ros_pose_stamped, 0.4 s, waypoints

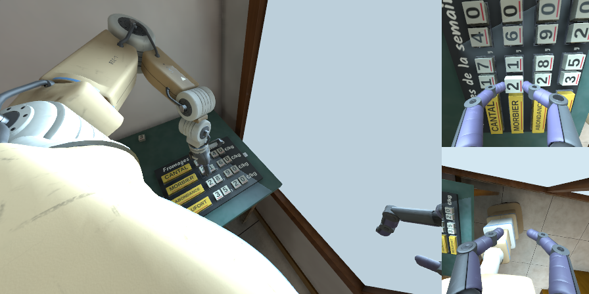R 293 -181 1134, 0 0 -100, -18 -98 0, 40, tips 0 -29 146, 0 28 147. L 253 291 913, 0 0 -100, -31 -95 0, 25, tips 0 19 145, 0 -23 146. Base. Head 40 52. Camera 74 49 1437, 47 39 -79, 64 -77 0
right_pose: {position: {x: 0.2931, y: -0.1806, z: 1.1341}, orientation: {x: 0.996, y: -0.089, z: 0.002, w: 0.000}}
right_gripper: {position: 0.0402}
right_thumb: {thumb_x: 0.0000, thumb_y: -0.0286, thumb_z: 0.1458}
right_index: {index_x: 0.0000, index_y: 0.0282, index_z: 0.1469}
left_pose: {position: {x: 0.2526, y: 0.2909, z: 0.9126}, orientation: {x: -0.987, y: 0.158, z: -0.002, w: 0.001}}
left_gripper: {position: 0.0250}
left_thumb: {thumb_x: 0.0000, thumb_y: 0.0189, thumb_z: 0.1452}
left_index: {index_x: 0.0000, index_y: -0.0227, index_z: 0.1460}
base: {forward: 0.0000, left: 0.0000, turn_left: 0.000}
head: {pan: 0.697, tilt: 0.912}

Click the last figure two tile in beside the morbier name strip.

right_pose: {position: {x: 0.2931, y: -0.1805, z: 1.1341}, orientation: {x: 0.996, y: -0.089, z: 0.002, w: 0.001}}
right_gripper: {position: 0.0399}
right_thumb: {thumb_x: 0.0000, thumb_y: -0.0289, thumb_z: 0.1459}
right_index: {index_x: 0.0000, index_y: 0.0281, index_z: 0.1470}
left_pose: {position: {x: 0.2518, y: 0.2905, z: 0.9076}, orientation: {x: -0.987, y: 0.164, z: -0.001, w: 0.000}}
left_gripper: {position: 0.0104}
left_thumb: {thumb_x: 0.0000, thumb_y: -0.0119, thumb_z: 0.1284}
left_index: {index_x: 0.0000, index_y: 0.0243, index_z: 0.1180}
